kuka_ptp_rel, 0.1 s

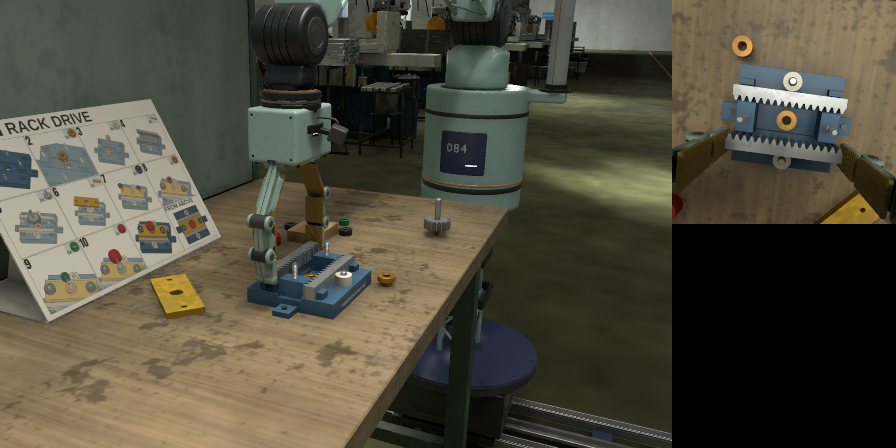R joints 3 65 66 0 49 -93, 1020 -59 52, 0 0 -100, 100 0 0, 150. Torso joints 235. Base. Camera 1849 387 401, -87 -39 -30, -41 91 1

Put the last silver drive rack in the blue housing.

PTP_REL {A1 0.00, A2 0.11, A3 0.01, A4 0.00, A5 -0.12, A6 -0.01}
GRIP(139.3)
